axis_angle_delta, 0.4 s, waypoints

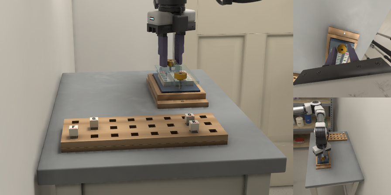R 496 -376 924, 0 0 -100, -100 -10 0, 34. Base. Camera 1052 552 1168, -44 -84 -30, -88 47 0

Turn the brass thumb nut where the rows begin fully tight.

position: 0.5 1.2 3.3; rotation: -0.01 0.00 1.00 14.5; gripper: 3.8
base: 0.0 0.0 0.0
